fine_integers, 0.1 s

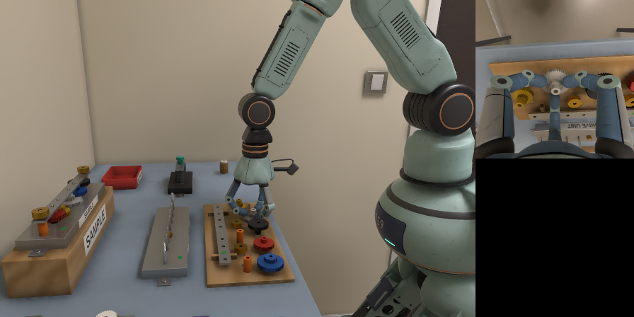R 410 25 869, 0 0 -100, 52 86 0, 27, tips 0 -22 133, 18 11 133, -18 11 133. Base. Camera 507 792 1236, -7 -96 -28, -100 7 1
40986,2470,86942,-8407,-30269,-64,2710,0,-2199,13289,1836,1087,13287,-1835,1086,13289,0,0,0

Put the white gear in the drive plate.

40983,2465,86595,-8411,-30292,-73,2698,0,-2194,13297,1823,1085,13294,-1821,1087,13295,-2,1,0
